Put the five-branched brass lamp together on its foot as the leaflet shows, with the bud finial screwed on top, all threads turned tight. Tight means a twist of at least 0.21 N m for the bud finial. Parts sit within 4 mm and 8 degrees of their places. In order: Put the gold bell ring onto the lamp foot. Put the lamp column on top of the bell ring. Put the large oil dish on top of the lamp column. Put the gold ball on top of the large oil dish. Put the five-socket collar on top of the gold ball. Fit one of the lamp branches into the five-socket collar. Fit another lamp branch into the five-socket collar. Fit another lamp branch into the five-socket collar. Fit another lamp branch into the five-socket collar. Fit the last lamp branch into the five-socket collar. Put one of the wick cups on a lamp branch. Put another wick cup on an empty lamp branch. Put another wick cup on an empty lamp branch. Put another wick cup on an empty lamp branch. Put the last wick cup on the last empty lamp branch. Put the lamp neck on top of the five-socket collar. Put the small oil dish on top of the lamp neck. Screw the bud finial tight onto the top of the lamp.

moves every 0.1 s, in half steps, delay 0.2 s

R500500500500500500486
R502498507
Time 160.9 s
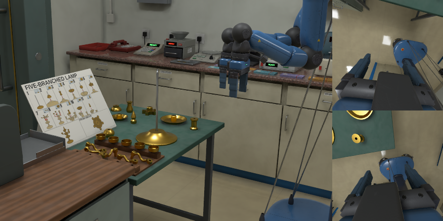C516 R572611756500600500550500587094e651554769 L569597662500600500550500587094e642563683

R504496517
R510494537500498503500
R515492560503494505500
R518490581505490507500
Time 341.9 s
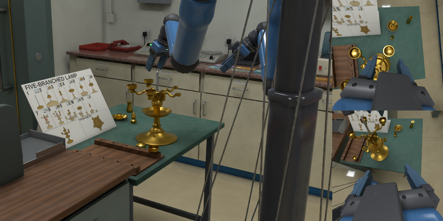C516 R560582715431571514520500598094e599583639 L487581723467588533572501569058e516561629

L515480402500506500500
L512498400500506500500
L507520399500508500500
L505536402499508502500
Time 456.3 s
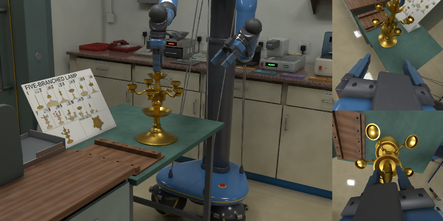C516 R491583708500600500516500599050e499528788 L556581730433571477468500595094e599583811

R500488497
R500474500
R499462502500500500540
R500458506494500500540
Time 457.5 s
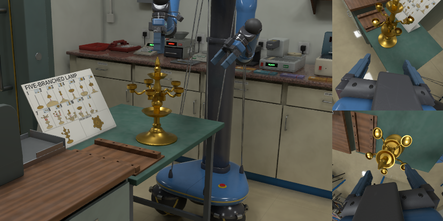C516 R492565720497595469515531594094e501553804 L556581730433571477468500595094e599583811

R505520565468500504500
R506522560475500502500
R504518551480500502500
R503510534489500501500
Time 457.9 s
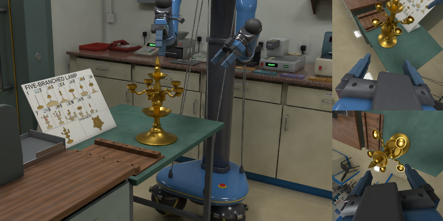C516 R493568733495586448514552584094e503570824 L556581730433571477468500595094e599583811

R503506521494500500500
R502502510
R500500503
hold
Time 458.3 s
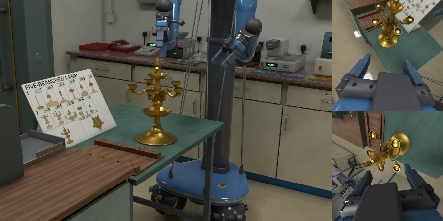C516 R494570739495582443514557581094e504574832 L556581730433571477468500595094e599583811

hold
hold
hold
hold
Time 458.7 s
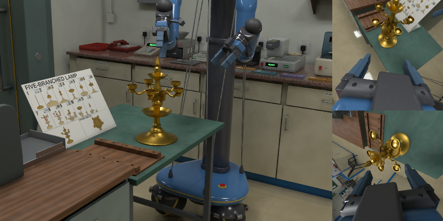C516 R494570739495582443514557581094e504574832 L556581730433571477468500595094e599583811

hold
hold
hold
hold
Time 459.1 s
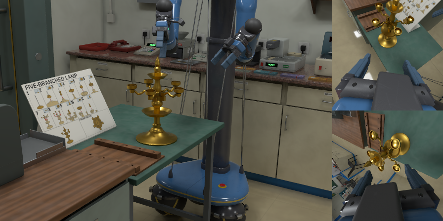C516 R494570739495582443514557581094e504574832 L556581730433571477468500595094e599583811

done
